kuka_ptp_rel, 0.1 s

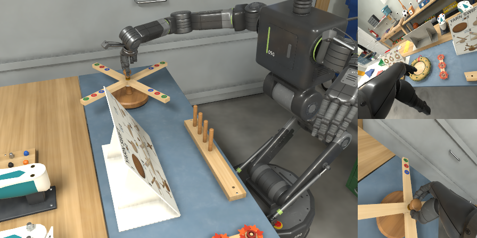R joints 80 45 -73 70 46 -113 117, 547 -446 155, 0 0 -100, -21 -98 -1, 29, tips 15 25 124, 24 68 126, 6 69 125, -10 42 56, -22 41 51. L joints 102 92 -59 115 83 -97 37, 362 464 384, 0 0 -100, -96 -29 0, 96, tips 15 12 123, 21 -106 124, 4 -106 125, -13 -107 122, -28 -104 102. Torso joints 261. Base. Camera 989 866 852, -39 -72 -58, -88 47 0

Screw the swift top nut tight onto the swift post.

R: PTP_REL {A1 -0.25, A2 3.37, A3 -0.73, A4 5.26, A5 -0.63, A6 4.89, A7 -6.29}
R: GRIP(30.3)
R: SET_thumb({thumb_x 0.1, thumb_y -1.5, thumb_z 0.1})
R: SET_index({index_x 0.0, index_y 1.3, index_z 0.0})
R: SET_middle({middle_x 0.0, middle_y 1.5, middle_z 0.2})
